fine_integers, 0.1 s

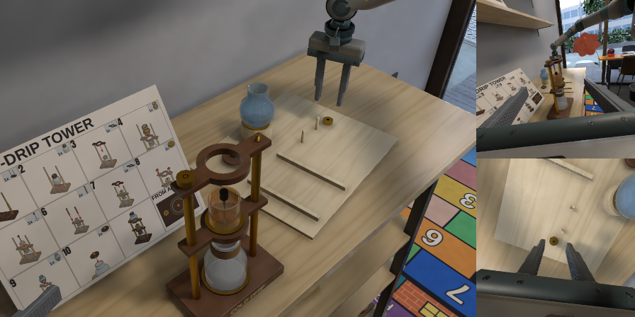R 643 -482 901, -1 1 -100, 97 22 -1, 48. L 484 357 1112, 19 -98 -11, -98 -19 0, 128. Camera 189 480 1611, 46 -59 -67, -78 -62 1
64328,-48212,90077,-19519,-24477,22,4759,48385,35696,111246,14316,-11861,12917,12800

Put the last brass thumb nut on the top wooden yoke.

64571,-49597,88135,-19070,-24918,48,4759,48409,35730,111227,14306,-11858,12914,12800
